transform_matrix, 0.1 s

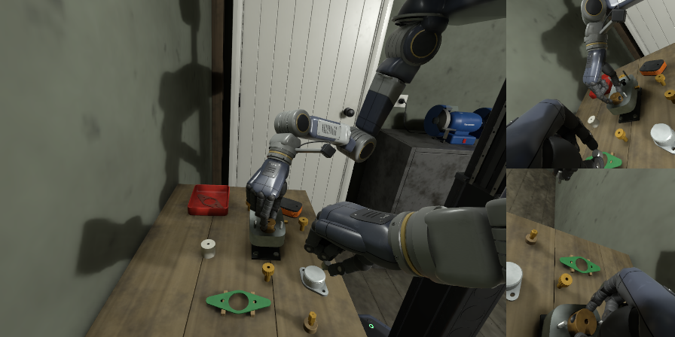R 458 37 95, 1 1 -100, 53 85 2, 16, tips 15 25 124, 15 68 125, 6 44 69, -10 41 62, -21 40 56. L 396 245 173, 15 -27 -95, -48 82 -31, 1, tips 14 -35 124, 16 -58 125, 7 -44 70, -10 -41 62, -22 -40 57. Base. Camera 534 518 430, -6 -92 -39, -100 4 6
right matrix: -0.849 0.529 0.011 0.458 0.529 0.849 0.013 0.037 -0.003 0.017 -1.000 0.095; gripper: 0.016; thumb: 0.015 0.025 0.124; index: 0.015 0.068 0.125; middle: 0.006 0.044 0.069; ring: -0.010 0.041 0.062; little: -0.021 0.040 0.056
left matrix: -0.865 -0.478 0.154 0.396 -0.502 0.823 -0.267 0.245 0.001 -0.308 -0.951 0.173; gripper: 0.001; thumb: 0.014 -0.035 0.124; index: 0.016 -0.058 0.125; middle: 0.007 -0.044 0.070; ring: -0.010 -0.041 0.062; little: -0.022 -0.040 0.057
base: 0.000 0.000 0.000

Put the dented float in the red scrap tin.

right matrix: -0.848 0.529 0.012 0.459 0.529 0.848 0.014 0.037 -0.003 0.018 -1.000 0.127; gripper: 0.001; thumb: 0.015 0.029 0.124; index: 0.016 0.064 0.125; middle: 0.006 0.044 0.070
left matrix: -0.865 -0.478 0.154 0.396 -0.502 0.822 -0.267 0.245 0.001 -0.308 -0.951 0.173; gripper: 0.000; thumb: 0.015 -0.038 0.123; index: 0.016 -0.056 0.125; little: -0.021 -0.040 0.057
